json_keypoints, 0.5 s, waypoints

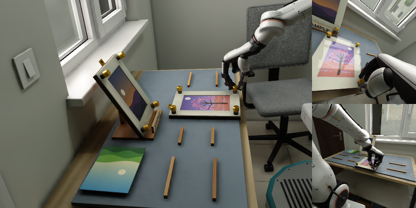R 467 -85 68, -1 2 -100, 80 -60 -2, 13, tips 21 49 177, 34 84 178, 9 84 178, -14 61 80, -31 60 72. Base. Camera 647 1109 632, 12 -88 -47, -99 -8 -10
{"arm": {"points": [468.3, -86.6, 188.0, 453.7, -74.5, 68.4, 480.4, -94.7, 67.7], "thumb": [21.3, 49.1, 176.6], "index": [34.0, 83.8, 177.9], "middle": [9.2, 84.0, 177.9], "ring": [-13.9, 60.5, 79.6], "little": [-31.2, 59.7, 72.5]}, "base": [0.0, 0.0, 0.000]}

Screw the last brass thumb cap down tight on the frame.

{"arm": {"points": [467.3, -86.2, 187.7, 466.5, -74.0, 67.9, 468.7, -93.8, 67.5], "thumb": [22.2, 59.9, 172.8], "index": [32.7, 77.8, 176.0], "middle": [8.9, 77.9, 175.5], "ring": [-14.1, 60.8, 79.2], "little": [-30.7, 59.7, 72.5]}, "base": [0.1, 0.1, 0.000]}
